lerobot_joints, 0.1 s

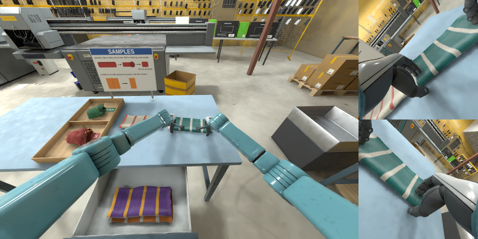R joints 51 18 -47 70 12 -62 47, 650 -172 840, 10 -1 -99, 99 -12 10, 46, tips 15 16 125, 21 77 125, 4 77 126. L joints 67 3 -71 46 26 -48 48, 674 40 839, 11 -1 -99, -99 11 -11, 46, tips 15 -16 125, 21 -77 125, 4 -77 125. Torso joints 321. Base. Head 0 42. Camera 147 0 1383, 74 0 -67, 0 -100 0
{"right_j1.pos": 51.0, "right_j2.pos": 17.5, "right_j3.pos": -46.6, "right_j4.pos": 70.1, "right_j5.pos": 11.6, "right_j6.pos": -62.2, "right_j7.pos": 46.5, "right_grip.pos": 48, "right_thumb_x.pos": 14.8, "right_thumb_y.pos": 16.2, "right_thumb_z.pos": 124.8, "right_index_x.pos": 21.0, "right_index_y.pos": 76.8, "right_index_z.pos": 125.2, "right_middle_x.pos": 4.2, "right_middle_y.pos": 77.2, "right_middle_z.pos": 125.5, "left_j1.pos": 67.1, "left_j2.pos": 2.9, "left_j3.pos": -70.6, "left_j4.pos": 46.3, "left_j5.pos": 25.8, "left_j6.pos": -48.3, "left_j7.pos": 48.3, "left_grip.pos": 48, "left_thumb_x.pos": 15.2, "left_thumb_y.pos": -16.3, "left_thumb_z.pos": 124.6, "left_index_x.pos": 21.0, "left_index_y.pos": -77.0, "left_index_z.pos": 125.1, "left_middle_x.pos": 4.0, "left_middle_y.pos": -77.0, "left_middle_z.pos": 125.2, "t1.pos": 320.6, "forward.pos": 0.0, "left.pos": 0.0, "turn_left.pos": 0.0, "pan.pos": -0.1, "tilt.pos": 42.1}

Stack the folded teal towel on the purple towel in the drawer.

{"right_j1.pos": 50.9, "right_j2.pos": 17.6, "right_j3.pos": -46.6, "right_j4.pos": 70.4, "right_j5.pos": 11.5, "right_j6.pos": -62.2, "right_j7.pos": 46.6, "right_grip.pos": 48, "right_thumb_x.pos": 14.9, "right_thumb_y.pos": 16.0, "right_thumb_z.pos": 124.8, "right_index_x.pos": 21.1, "right_index_y.pos": 77.4, "right_index_z.pos": 125.3, "right_middle_x.pos": 4.2, "right_middle_y.pos": 77.2, "right_middle_z.pos": 125.5, "left_j1.pos": 67.0, "left_j2.pos": 2.9, "left_j3.pos": -70.6, "left_j4.pos": 46.2, "left_j5.pos": 25.7, "left_j6.pos": -48.2, "left_j7.pos": 48.4, "left_grip.pos": 48, "left_thumb_x.pos": 15.2, "left_thumb_y.pos": -16.2, "left_thumb_z.pos": 124.5, "left_index_x.pos": 21.1, "left_index_y.pos": -77.4, "left_index_z.pos": 125.0, "left_middle_x.pos": 4.4, "left_middle_y.pos": -77.4, "left_middle_z.pos": 125.0, "t1.pos": 320.6, "forward.pos": -0.1, "left.pos": 0.0, "turn_left.pos": 0.0, "pan.pos": 0.0, "tilt.pos": 42.0}
